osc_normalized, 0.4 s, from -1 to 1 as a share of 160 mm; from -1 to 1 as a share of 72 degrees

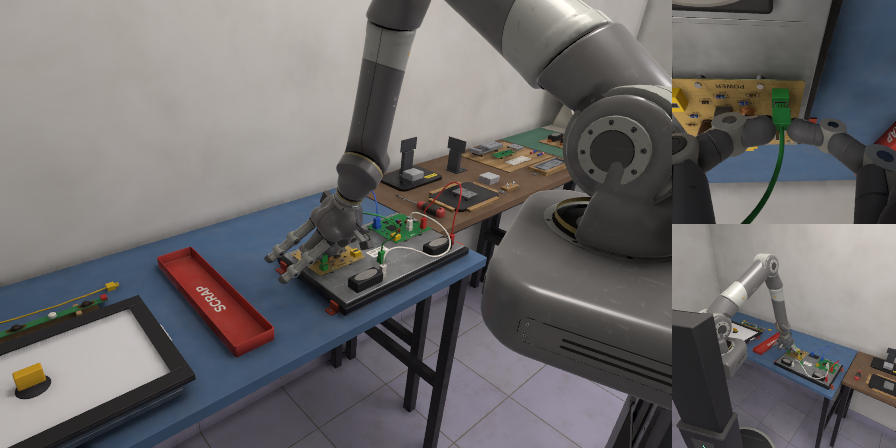R 587 -210 874, 38 -8 -92, 34 94 6, 9, tips 0 -19 158, 30 127 155, 0 13 160, -30 126 155. Base. Camera 94 578 1447, 44 -77 -46, -86 -51 3

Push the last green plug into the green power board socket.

[-0.001, 0.001, -0.031, 0.000, 0.000, 0.000, 1.00, 0.000, 0.000, 0.000, 0.000, 0.000, 0.000, 0.000, 0.000, 0.000, 0.000, 0.000, 0.000, 0.000, 0.000, 0.000]
